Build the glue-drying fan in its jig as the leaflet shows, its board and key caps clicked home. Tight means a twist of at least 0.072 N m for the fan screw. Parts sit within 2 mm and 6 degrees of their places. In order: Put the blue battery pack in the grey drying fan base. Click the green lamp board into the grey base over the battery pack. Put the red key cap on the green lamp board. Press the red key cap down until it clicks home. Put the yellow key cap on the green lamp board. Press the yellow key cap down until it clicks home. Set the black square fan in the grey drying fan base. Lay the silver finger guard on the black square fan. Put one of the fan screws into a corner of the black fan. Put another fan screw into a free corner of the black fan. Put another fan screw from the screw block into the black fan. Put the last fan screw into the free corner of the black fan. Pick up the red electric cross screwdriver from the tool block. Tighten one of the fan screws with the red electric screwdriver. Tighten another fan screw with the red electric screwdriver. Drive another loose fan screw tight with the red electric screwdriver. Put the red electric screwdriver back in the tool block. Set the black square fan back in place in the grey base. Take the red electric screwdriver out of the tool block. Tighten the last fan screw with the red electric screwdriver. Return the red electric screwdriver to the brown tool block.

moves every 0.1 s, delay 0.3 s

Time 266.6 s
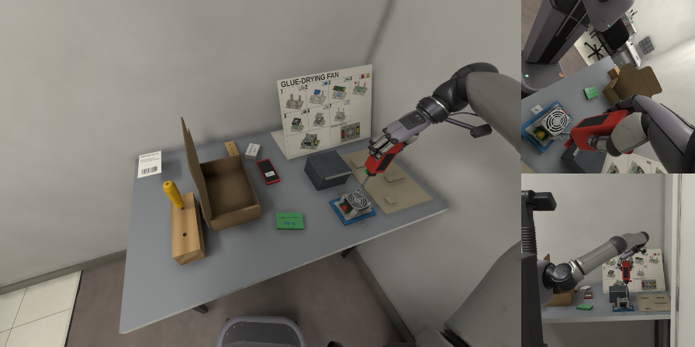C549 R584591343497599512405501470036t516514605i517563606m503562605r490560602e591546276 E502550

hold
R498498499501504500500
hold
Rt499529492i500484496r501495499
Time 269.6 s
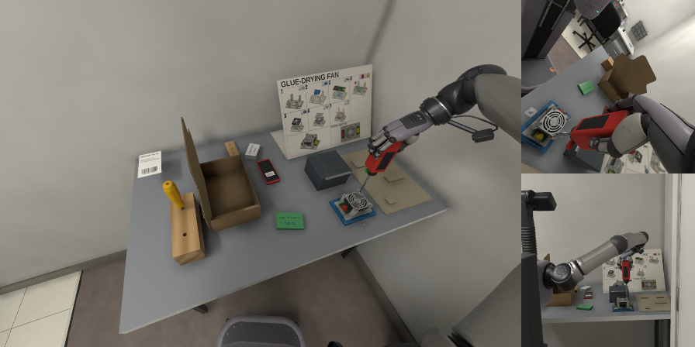C549 R583591343499599513401501484036t512514604i518562605m504563606r490563602e594545272 E502550

R499498499500498500500
R499498499500495500500
hold
hold
hold
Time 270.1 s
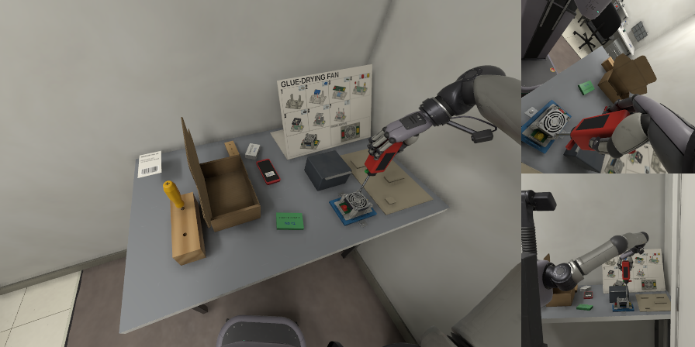C549 R583591343498599512402500482036t512514604i518562605m504563606r490563602e593545273 E502550

hold
R499497498
R499496499
R499494499t503529492i499484496m500490497r499496500
R498493499
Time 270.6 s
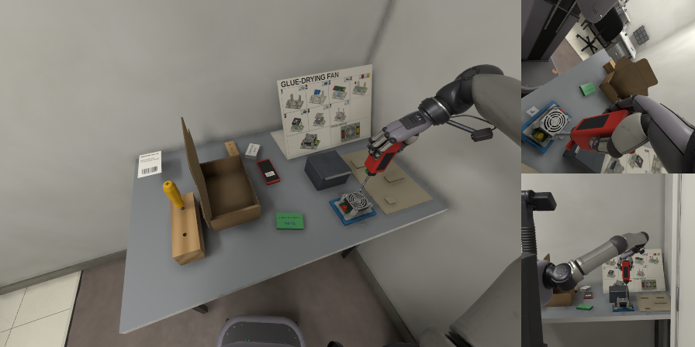C549 R583591343498599512402500480036t513514604i518563605m504563606r490563602e593545273 E502550

hold
Rr500495499
hold
R499497499
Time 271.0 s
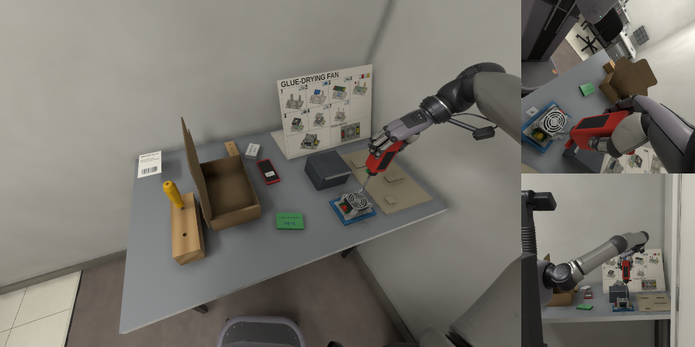C549 R583590343498599512402500480036t514514604i517563605m504562605r489562602e593545273 E502550

hold
Rt500529491m500491497
hold
hold
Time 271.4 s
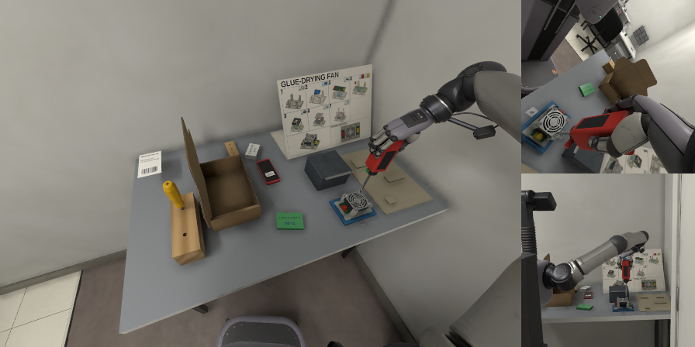C549 R583589343498599512402500480036t515514604i517563605m504562605r489561602e593545273 E502550

hold
Rt499529491
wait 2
R497495495501503500500
R494493490502508500500
R488492474502512499500
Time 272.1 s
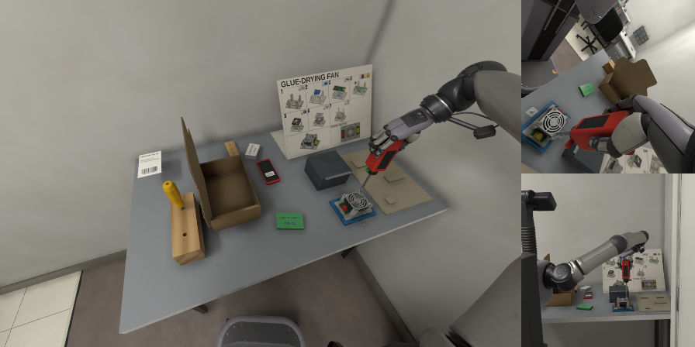C549 R583589343498599512402500480036t514514604i517562605m503562605r489562602e593545273 E502550

R481493460502515499500
R477496455502515500500
R478498461503513501500e525512449
R485499476502508501500t499529491r501496499e517514468
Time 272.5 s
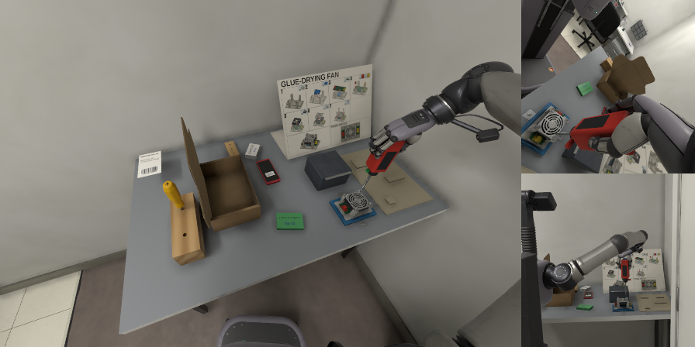C550 R581588338500599514401501489036t514514604i517562605m503562605r489562602e598542261 E502550

R491499489
hold
R498499499
hold
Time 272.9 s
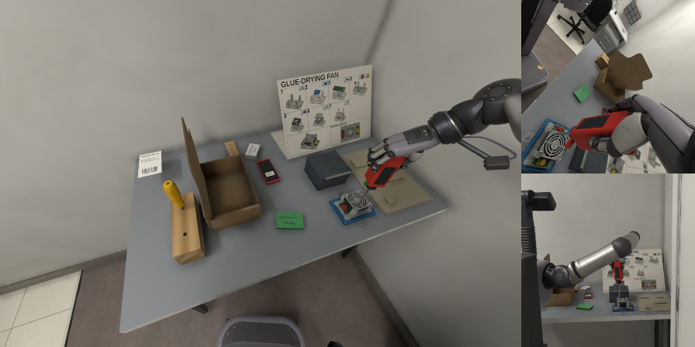C549 R576588327502599517400501503036t513514604i517562605m503562605r490562602e605545249 E502550

hold
hold
hold
hold
R499498500
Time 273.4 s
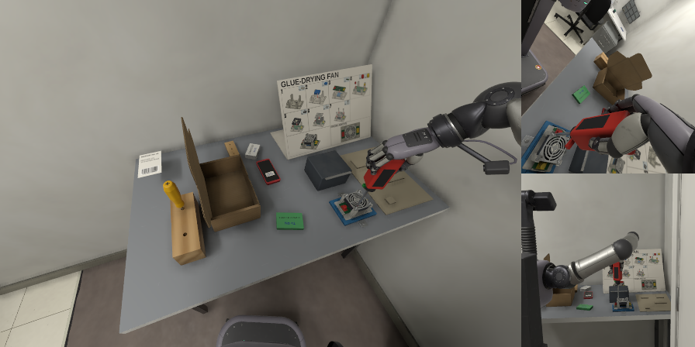C549 R575588327501599516400501504036t513514604i517562605m503562605r490562602e605546248 E502550

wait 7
R499499499
R499501498
R498502498e504508499
R498503498e505510499
R499504499e505511500
R499504499e504509500
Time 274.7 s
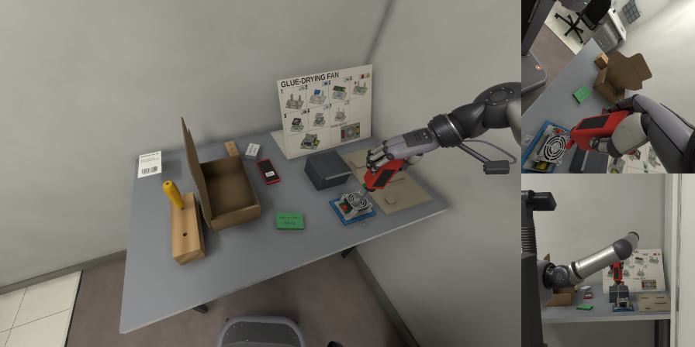C549 R575588327501599516400501504036t513514604i517562605m503562605r490562602e605546248 E502550

R499502499e503507500
R499501499
hold
hold
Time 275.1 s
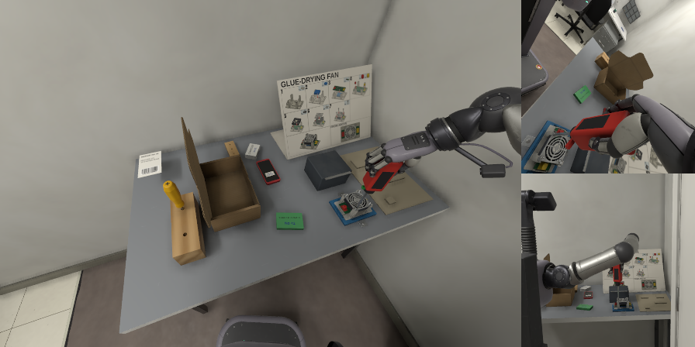C549 R575590326501599516400501504036t513514604i517562605m503562605r490562602e607550248 E502550

R499498500
hold
hold
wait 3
R499501499
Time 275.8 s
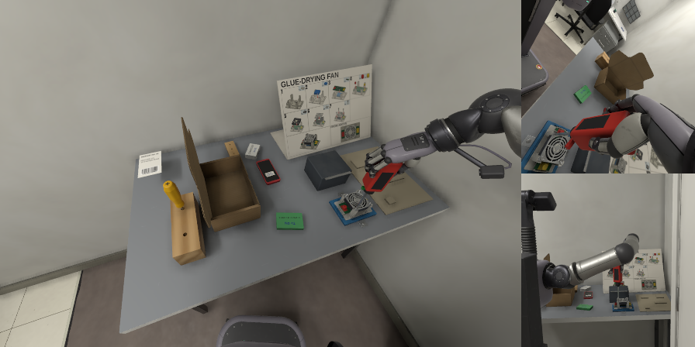C549 R575590326501599516400501504036t512514604i517562605m503562605r490562602e607550249 E502550

R498503499e502505500
R499505499500501500500e503508501
R499506500e504510500
R500506500e504511500
Re503509500
R500506500499501499500
hold
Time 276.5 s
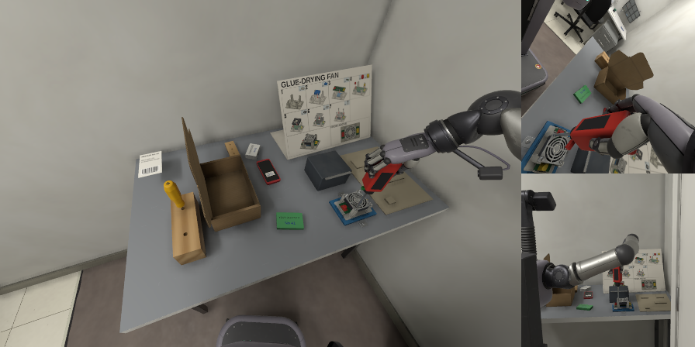C549 R575591327501599517400501504036t511513604i517562605m503562605r490562602e608553249 E502550

Re502506500
hold
hold
R500505501t503530492i500486497r500496499
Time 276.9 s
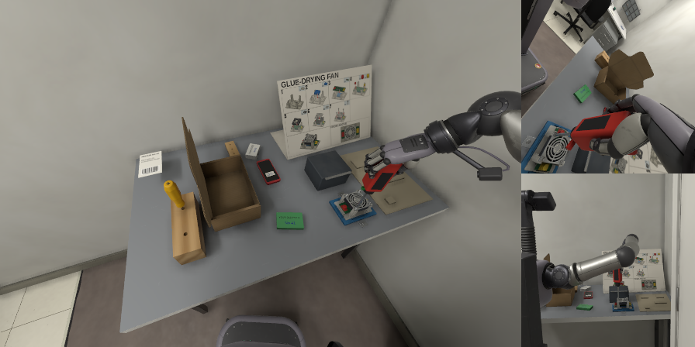C549 R575591327502599517400501505036t511513604i517562605m503562605r490562602e609554249 E502550

R500505501499501500500
hold
hold
hold
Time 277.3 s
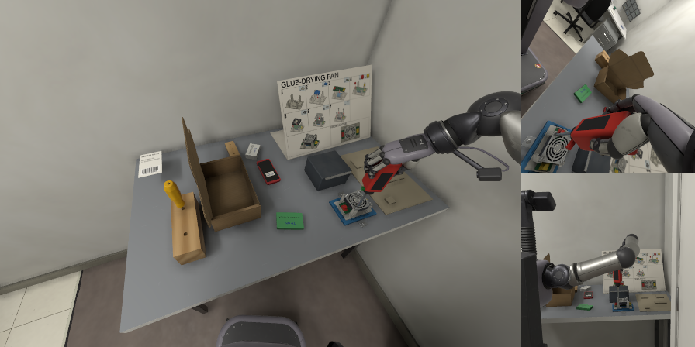C549 R575591327502599517400501505036t511513604i517562605m503562605r490563602e609555249 E502550

hold
R499499501500500500500
hold
Rt504530492
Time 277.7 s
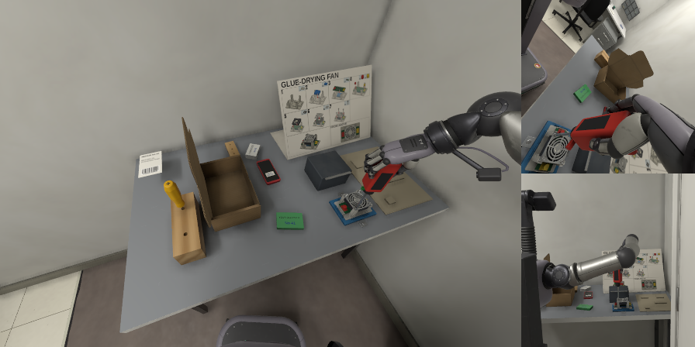C549 R575591327502599517400501506036t511513604i518562605m503562605r490563602e609555249 E502550

hold
hold
hold
R499501500
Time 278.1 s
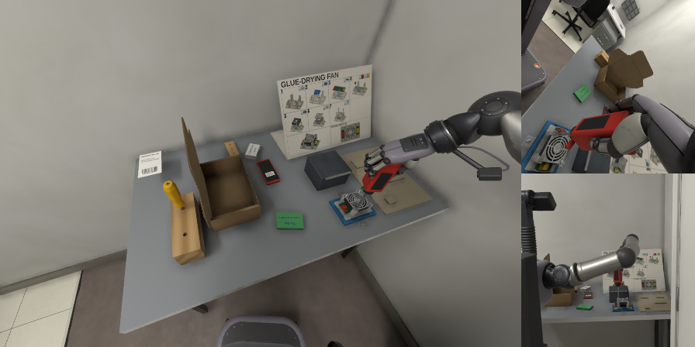C549 R575591327502599517400501506036t513513604i518562605m503562605r490562602e608554249 E502550

R499502500
R499503500500501500500
R499504500
hold
hold
